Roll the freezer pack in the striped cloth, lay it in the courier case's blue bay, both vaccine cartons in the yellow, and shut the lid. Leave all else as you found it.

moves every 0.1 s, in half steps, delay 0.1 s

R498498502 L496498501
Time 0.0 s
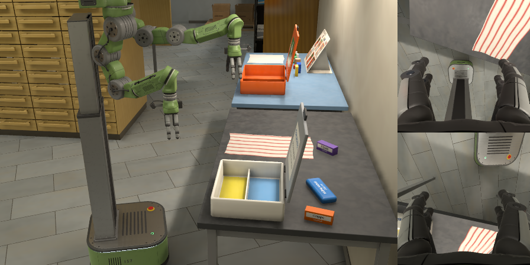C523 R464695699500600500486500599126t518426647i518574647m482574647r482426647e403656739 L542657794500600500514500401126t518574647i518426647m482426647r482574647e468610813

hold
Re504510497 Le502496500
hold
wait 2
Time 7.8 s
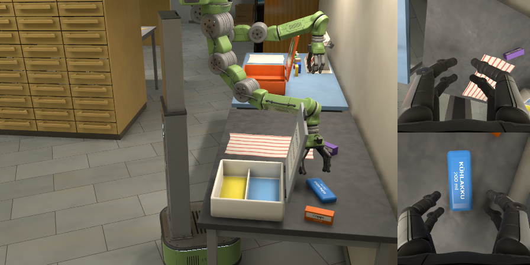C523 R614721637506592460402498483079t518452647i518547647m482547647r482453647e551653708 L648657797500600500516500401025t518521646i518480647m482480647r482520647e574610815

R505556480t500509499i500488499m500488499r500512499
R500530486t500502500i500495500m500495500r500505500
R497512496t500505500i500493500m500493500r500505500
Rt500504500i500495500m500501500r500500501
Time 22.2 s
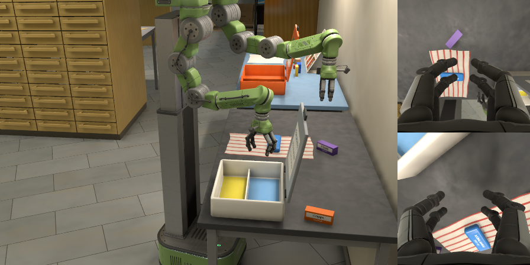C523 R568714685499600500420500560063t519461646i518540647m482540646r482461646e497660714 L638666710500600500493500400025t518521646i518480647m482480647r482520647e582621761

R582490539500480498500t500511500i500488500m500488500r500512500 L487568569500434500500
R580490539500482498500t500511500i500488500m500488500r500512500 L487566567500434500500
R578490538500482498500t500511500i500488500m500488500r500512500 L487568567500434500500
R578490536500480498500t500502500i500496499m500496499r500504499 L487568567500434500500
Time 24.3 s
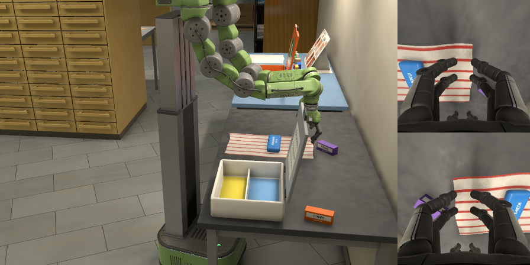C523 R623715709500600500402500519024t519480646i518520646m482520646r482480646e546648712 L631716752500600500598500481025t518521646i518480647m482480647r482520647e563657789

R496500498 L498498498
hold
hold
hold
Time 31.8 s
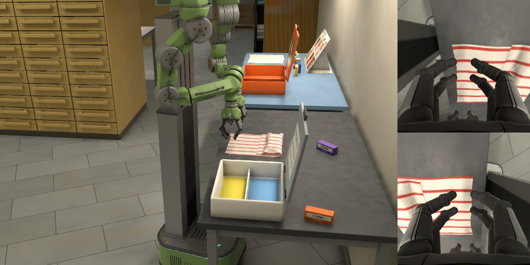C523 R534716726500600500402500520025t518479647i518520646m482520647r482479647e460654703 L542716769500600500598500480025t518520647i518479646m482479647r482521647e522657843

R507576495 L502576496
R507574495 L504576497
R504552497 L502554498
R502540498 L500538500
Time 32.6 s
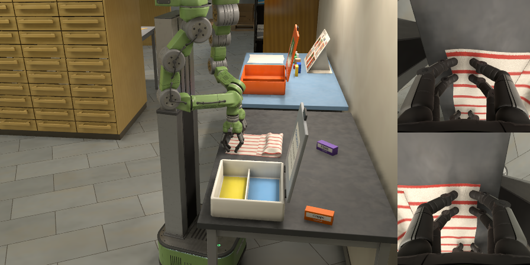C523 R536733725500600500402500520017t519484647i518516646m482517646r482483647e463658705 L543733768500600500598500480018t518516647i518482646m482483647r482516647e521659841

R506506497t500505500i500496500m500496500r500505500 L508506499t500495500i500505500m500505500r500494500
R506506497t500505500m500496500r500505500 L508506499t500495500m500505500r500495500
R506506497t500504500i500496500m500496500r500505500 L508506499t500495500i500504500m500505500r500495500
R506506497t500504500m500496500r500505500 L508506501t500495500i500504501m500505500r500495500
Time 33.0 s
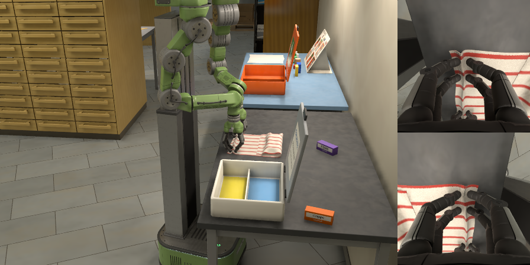C523 R537733725500600500402500520007t518490646i518513646m482512646r482489646e464658706 L545733768500600500598500480007t518510646i518487646m482489646r482510647e521660840

R506506497t500504501i500497501m500496501 L508506501t500495500m500504500r500495500
Rt500504501i500497501m500497501r500504501 Lt500496500i500504500m500504500r500495500
Rt500504501i500496501m500496501r500504501 Lt500495500i500505500m500505500r500495500
Rt500505500i500495500m500495500r500505500 Lt500495500i500501500r500494500
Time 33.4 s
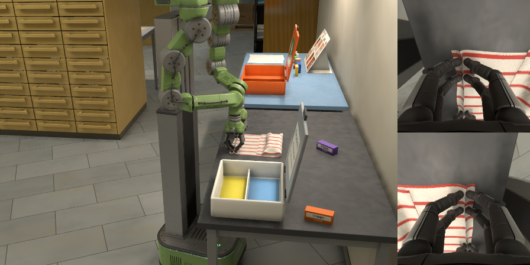C523 R538733725500600500402500520002t518494647i518511647m482510647r482493647e465659707 L546733768500600500598500480001t518506647i518489647m482490647r482507647e520660839

Rt500501499i500499499m500494499r500507499 Lt500498499i500503499m500503499r500497499
Rt500508496i500490496m500490496r500510495 Lt500489494i500516493m500516492r500484492
R498506498t500516492i500478490m500478489r500522488 L502504502t500481490i500528486m500528485r500473484
R502486496t500524487i500468482m500467481r500532480 L506482501t500475486i500535480m500535479r500466478
R511462495t500525486i500466480m500466479r500534478 L514458498t500476486
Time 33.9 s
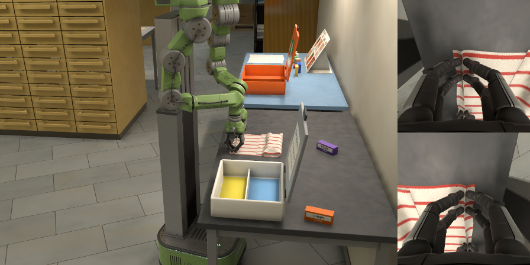C523 R538733725500600500402500520000t518495647i518511647m482509647r482493647e464659707 L546733768500600500598500480000t518505647i518489647m482490647r482506647e520660839

R527438495 L529434494
R537428493 L539426493r500466478
R550428490 L550426490
R558434487 L558432487
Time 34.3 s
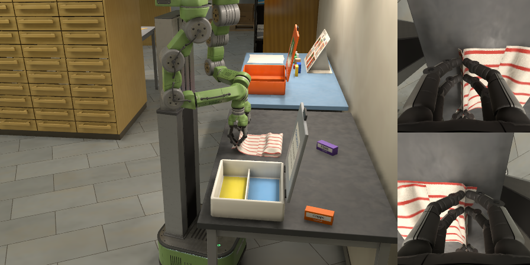C523 R544720724500600500402500520000t518495647i518511647m482509647r482494647e470659710 L552719767500600500598500480000t518505647i518489647m482491647r482506647e517660834

R566444486 L568442487
R573452485 L576452486
R577460484 L581462484
R581466482 L583468483
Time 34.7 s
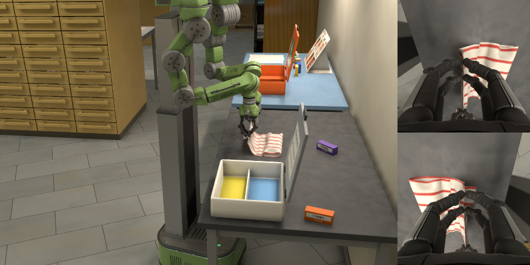C523 R558709721500600500402500520000t518495647i518511647m482509647r482494647e485659713 L567708764499600500598500480000t518505647i518489647m482491647r482506647e520661820

R583476483 L585476483
R585486483 L587486483
R585500483 L587500483
R583512483 L585514483
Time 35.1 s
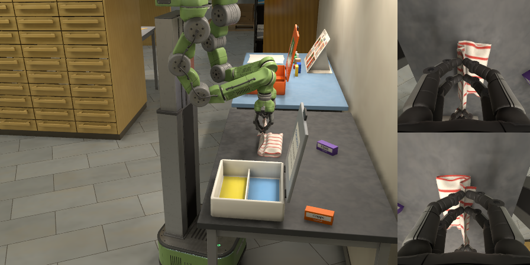C523 R576704717499600500402499520000t518495647i518511647m482509647r482494647e504658714 L585703760499600500598501480000t518505647i518489647m482491647r482506647e531661807

R579526484 L581528484
R573536485 L576538486
R562544488 L564546486
R550548490 L550550490
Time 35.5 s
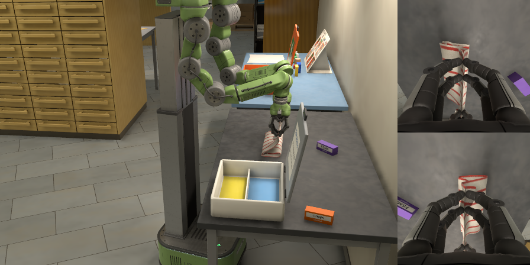C523 R593710713499600500402499520000t518495647i518511647m482509647r482493647e518658714 L603710756499600500598501480000t518505647i518489647m482491647r482506647e542662799

R535552494 L535554492
R523556495 L525556495
R517558496 L519560496
R514556498t500523486 L515558496t500477486i500534480m500534479
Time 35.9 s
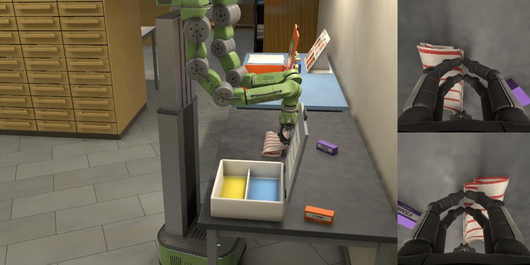C523 R601722712499600500402499520000t518495647i518511647m482509647r482493647e524659714 L611721755499600500598501480000t518505647i518489647m482491647r482506647e547664796

R508538499t500515491i500475487m500476486r500524486 L508538497t500485491i500525487m500525486r500477486
R500518500t500498497i500494496m500495495r500503495 L502516500t500502497i500506496m500505496r500497496
Rt500486499i500508499m500509499r500488499 L498504502t500514499i500492499m500491499r500513499
R496500501t500485500i500511500m500512500r500485500 Lt500515500i500489500m500488500r500515500
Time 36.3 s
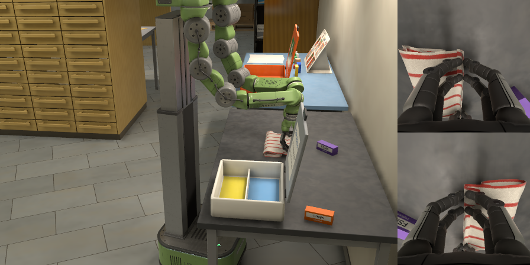C523 R603728711499600500402499520000t518494647i518510646m482509647r482493647e526659714 L613728754499600500598501480000t518506646i518490646m482491647r482506647e548664796

Rt500487501i500513502m500514502r500485502 Lt500513501i500487502m500487501r500516501
R498500500t500495501i500506501m500507501r500493501 Lt500505501i500494501m500494501r500507501
Rm500502500r500498500 Lr500501500
Rt500501500m500499500r500501500 Lt500499500
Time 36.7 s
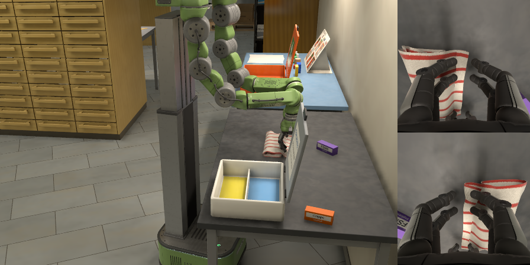C523 R602728711500600500402500520027t518478647i518521647m482521647r482479647e526660713 L612728754500600500598500480026t518522647i518479647m482479647r482522647e548664796

hold
R496498501
L496498499
hold
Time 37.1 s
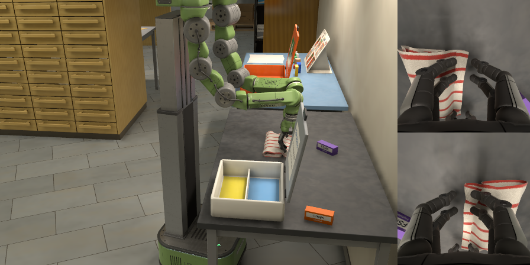C523 R602728711500600500402500520026t518479647i518521647m482520647r482480647e525660714 L612728754500600500598500480026t518521646i518479647m482479647r482521647e547664796

hold
hold
R498454502 L500452502
R493412507t500497500i500502500m500503500r500497500 L499408510
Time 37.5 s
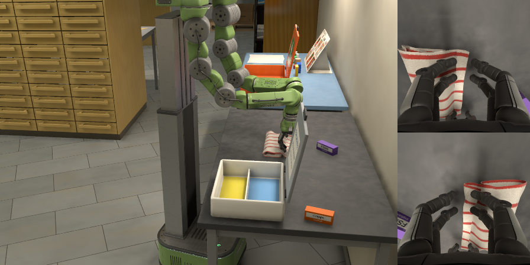C523 R602725711500600500402500520026t518479647i518521647m482520647r482480647e525659714 L612725754500600500598500480025t518521646i518479647m482479647r482521647e547664796

R482404532t500492500i500508500m500508500r500491500 L493402539
R464424560t500487500i500513500m500514500r500486500 L486424573
R453448583t500484500i500517500m500517500r500483500 L485448599
R448472592t500483500i500518500m500518500r500482500 L486468611
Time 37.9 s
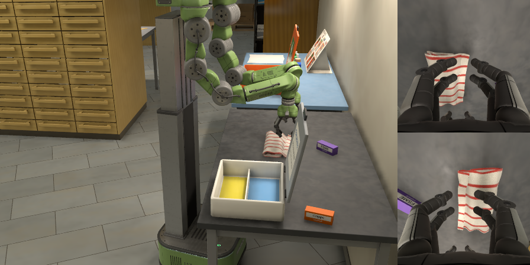C523 R596709722501600500402501520050t518466647i518533647m482533647r482467647e520658716 L611708767500600499598499480025t518521646i518479647m482479647r482521647e543662801

R450502588t500482500i500519500m500518500r500482500 L485478615
R458520573t500482500i500519500m500519500r500482500 L485478615
R474518543t500487500i500514500m500514500r500486500 L485478613
L485478613
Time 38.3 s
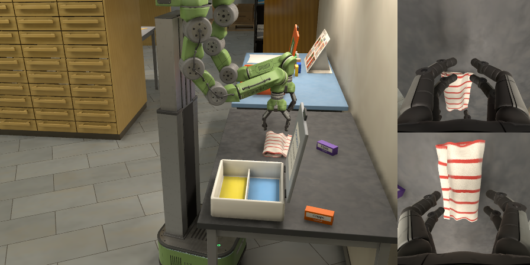C523 R588711737500600499402500520091t518446647i518553647m482553647r482448647e515659719 L609704788500600499598500480025t518521646i518479647m482479647r482521647e537661805

R498500500 L485478613
L485476613
L484478609
L485480597
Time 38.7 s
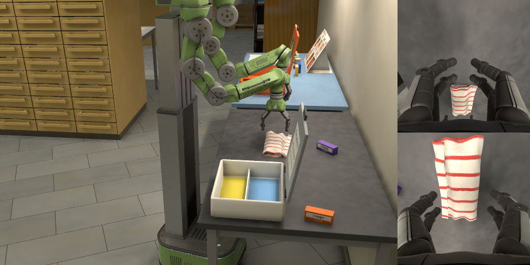C523 R588711737500600500402500520100t518442647i518558647m482557647r482442647e514660719 L607699811500600499598500480025t518521646i518479647m482479647r482521647e532658806

L489486567
L493492535
hold
L496498501
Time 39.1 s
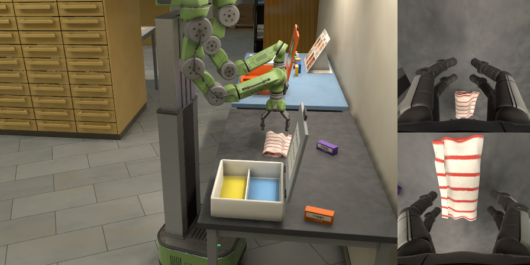C523 R588711737500600500402500520100t518442647i518558647m482557647r482442647e514660719 L605697824500600499598500480025t518521646i518479647m482479647r482521647e533656806

hold
hold
hold
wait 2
L496498499
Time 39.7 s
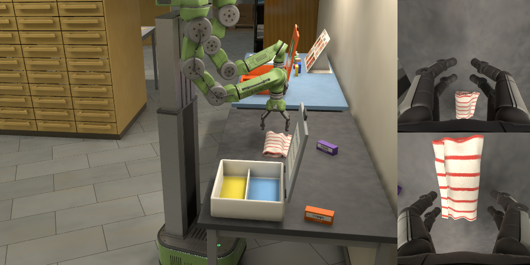C523 R588711737500600500402500520100t518442647i518558647m482557647r482442647e514660719 L605697824500600500598500480025t518521646i518479647m482479647r482521647e533656806

hold
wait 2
R496528499
R496554501
R496564501
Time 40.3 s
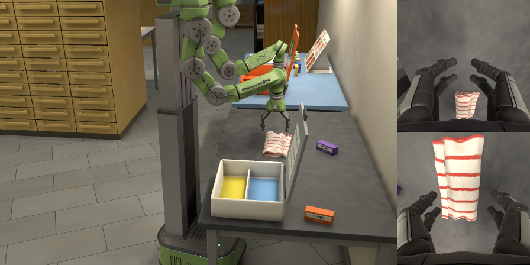C523 R588715737500600500402500520100t518442647i518558647m482557647r482442647e514661719 L605697824500600500598500480025t518521646i518479647m482479647r482521647e533656806

R498560500
R498560500
R496556499t500503500i500499500m500499500r500501500
R496540499t500509500i500493500m500493500r500507500
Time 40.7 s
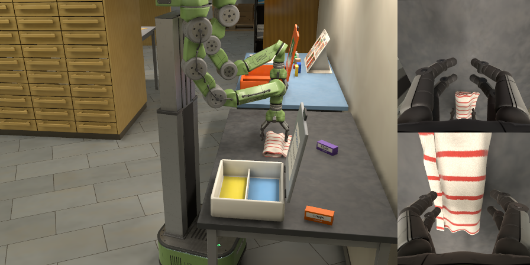C523 R588728737499600500402499520100t518442647i518558647m482557647r482442647e514663719 L605697824500600500598500480025t518521646i518479647m482479647r482521647e533656806

R496520498t500512500i500489500m500489500r500510500
R498506500i500489500m500489500r500510500
Rt500505500i500489500m500489500r500511500
Rt500503500i500489500m500489500r500511500
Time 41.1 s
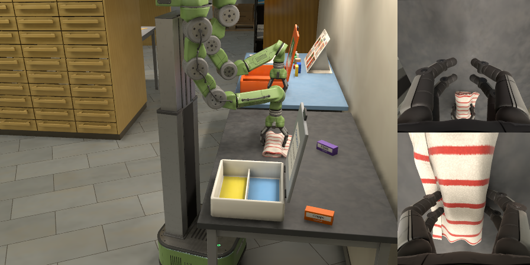C523 R588732737500600500402500520078t518454647i518548647m482548647r482452647e513663719 L605697824500600500598500480025t518521646i518479647m482479647r482521647e533656806

Rt500504500i500489500m500489500r500511500
Rt500506500i500488500m500488500r500511500
Rt500507500r500507500
Rt500511499i500500499m500500499r500500499
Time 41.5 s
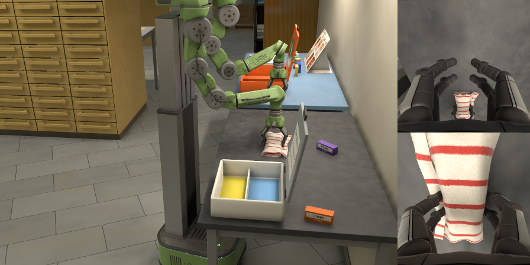C523 R588732737500600500402500520068t518457647i518541647m482541647r482457647e513663719 L605697824500600500598500480025t518521646i518479647m482479647r482521647e533656806

R498500498t500504499i500493499m500493499r500507499
R498494498t500512498i500480496m500480496r500519497
R498456500t500520496i500467492m500468492r500531493
R498416500t500523496i500466491m500466491r500534492
R498394500i500466491
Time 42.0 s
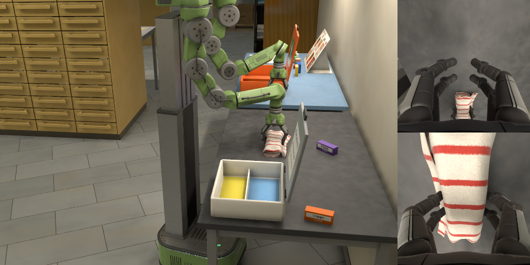C523 R588724737500600500402500520067t518457647i518540646m482540646r482458647e513662719 L605697824500600500598500480025t518521646i518479647m482479647r482521647e533656806

R498388500
R497388496
R492394485
R483408461500500500500
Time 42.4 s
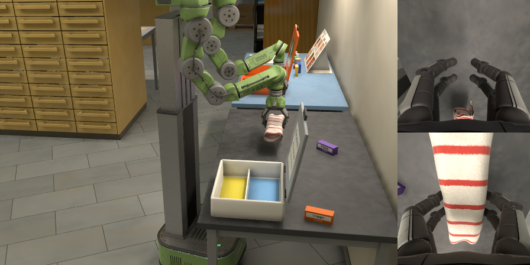C523 R587702736500600500402500520067t518457647i518540646m482540646r482458647e514658719 L605697824500600500598500480025t518521646i518479647m482479647r482521647e533656806

R474422436
R463450412500498500500e460466479
R457474396500498498500e448474479
R454490389498498498500
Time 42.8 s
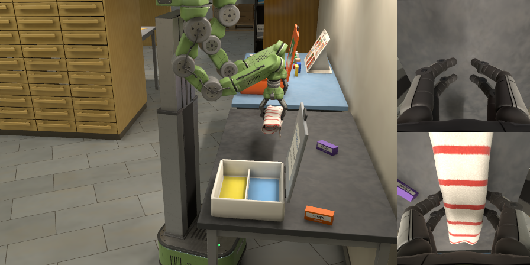C523 R581691719502600501402501519067t518457647i518540646m482540646r482458647e506652715 L605697824500600500598500480025t518521646i518479647m482479647r482521647e533655806

R456496389
R458498392498498498500
R458500392
R456500391
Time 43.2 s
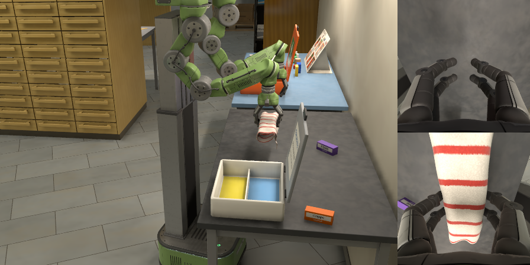C523 R572691696503600501402503518067t518457647i518540646m482540646r482458647e498651714 L605697823500600500598500480025t518521646i518479647m482479647r482521647e533655806

R454498389496498498500
R456496389
R454498389
R456498391498498498500
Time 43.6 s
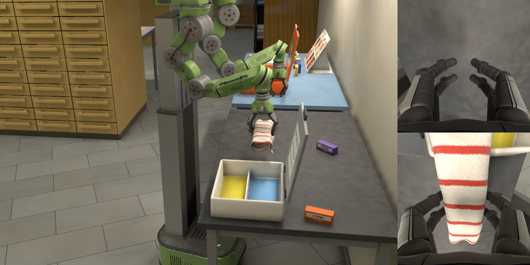C523 R563691674505600500402505518067t518457647i518540646m482540646r482458647e497650713 L605697823500600500598500480025t518521646i518479647m482479647r482521647e533655806

R456498391
R456496391496498498500
R456496389
R456496389496498498500
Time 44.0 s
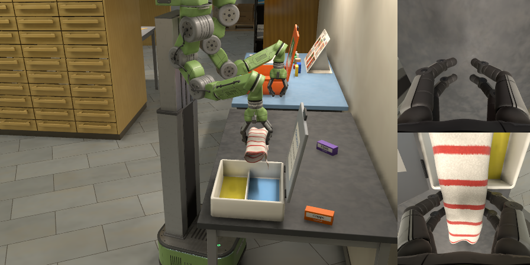C523 R554691651507600500402506516067t518457647i518540646m482540646r482458647e501648708 L605697823500600500598500480025t518521646i518479647m482479647r482521647e533655806

R456496389
R456500391498498498500
R457506396
R466530419496498498500
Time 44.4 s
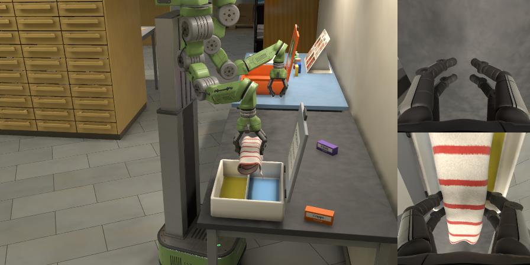C523 R545692628508600500401508515067t518457647i518540646m482540646r482458647e506646695 L605697823500600500598500480025t518521646i518479647m482479647r482521647e533655806

R479552447
R487546474
R493522489
hold
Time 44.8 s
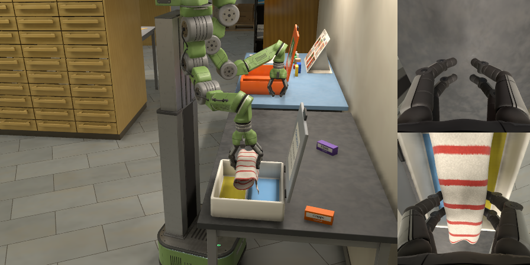C523 R542701621509600499401509514067t518457647i518540646m482540646r482458647e506649691 L605697823500600500598500480025t518521646i518479647m482479647r482521647e533655806

R500498502
hold
hold
hold
